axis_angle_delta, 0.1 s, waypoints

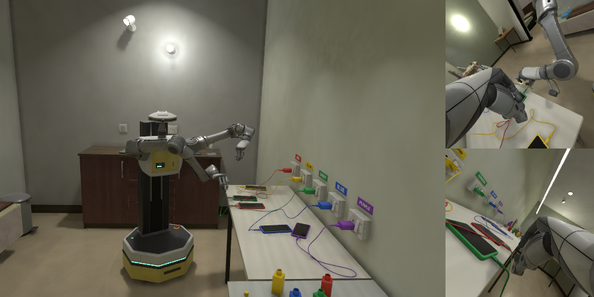R 660 185 53, 69 -15 -71, 69 -14 71, 8, tips 17 34 123, 18 68 124, 7 47 80, -11 44 71. L 539 369 205, 4 -8 -100, -50 86 -9, 0, tips 18 -40 122, 19 -62 124, 7 -47 80, -11 -44 72. Base. Camera 2165 -881 690, -81 55 -19, 56 83 4

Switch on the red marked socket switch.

right position: 0.1 -0.1 -0.1; gripper: 0.8; thumb: 0.0 0.0 0.0; index: 0.0 0.0 0.0; middle: 0.0 0.0 0.0; ring: 0.0 0.0 0.0
left position: 0.1 -0.1 0.0; gripper: 0.0; thumb: 0.1 0.0 0.0; index: 0.0 0.1 0.0; middle: 0.0 0.0 0.0; ring: 0.0 0.0 0.0
base: 1.3 -2.0 2.7
